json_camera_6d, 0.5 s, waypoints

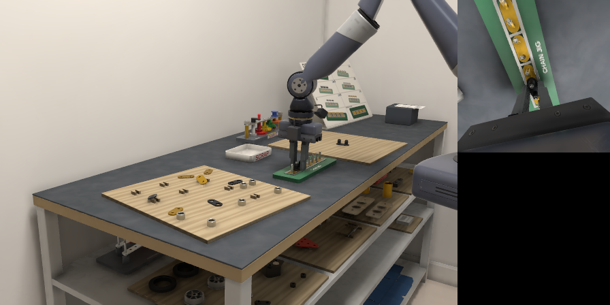R 194 34 1273, -1 97 26, 81 16 -57, 19. Base. Camera 381, 1 -97 -25
{"arm": {"position": [0.194, 0.034, 1.273], "rotation": [0.592, -0.203, 0.780, 0.806, 0.159, -0.571], "gripper": 0.019}, "base": [0.000, 0.000, 0.000]}

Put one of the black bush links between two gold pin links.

{"arm": {"position": [0.193, 0.036, 1.274], "rotation": [0.593, -0.203, 0.780, 0.806, 0.159, -0.571], "gripper": 0.034}, "base": [0.000, 0.000, 0.001]}
